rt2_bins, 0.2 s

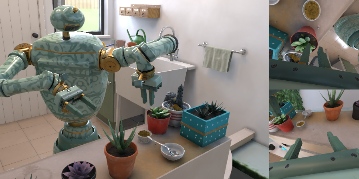R 489 229 83, 31 86 -41, 94 -34 -1, 74. L 401 459 110, -24 12 -96, -45 -89 0, 22. Camera 1299 503 476, -94 -11 -33, -13 99 4

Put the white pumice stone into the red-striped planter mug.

0 128 128 128 128 128 128 84 130 124 128 130 131 100 204
